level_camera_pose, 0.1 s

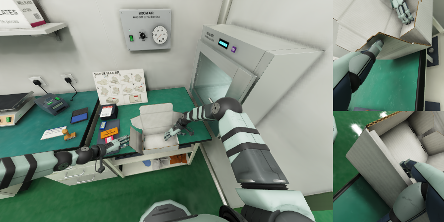R 65 689 414, 19 98 5, -96 19 -19, 81, tips 13 -31 89, 18 110 90, 3 111 91, -10 111 88. L -267 625 294, 12 98 17, -61 21 -77, 24, tips 46 -87 63, 22 -118 84, 4 -129 86, -14 -119 85. Base. Camera 1492, 0 71 70, 100 0 0
R516672354519598505404519481081t500500500i500500500m500500500r500500500 L433656323512598517439521423024t500500500i500500500m500500500r500500500 B500500500

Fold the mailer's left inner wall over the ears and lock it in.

R517675353524597505405524482081m498495505r500500501 L437652326507600507430510429024i500498497r500498497
